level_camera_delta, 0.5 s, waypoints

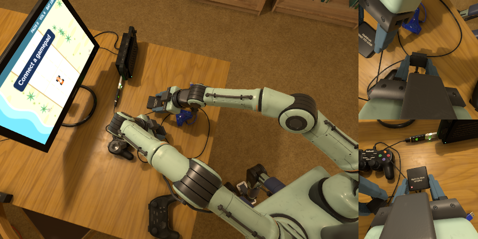R -70 823 393, -66 72 22, 19 -12 97, 53. L -66 835 273, 43 88 19, 40 0 -91, 43. Camera 893, 2 93 36, 100 -2 0

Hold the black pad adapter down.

R506527539485537502490 L499500500500500500491
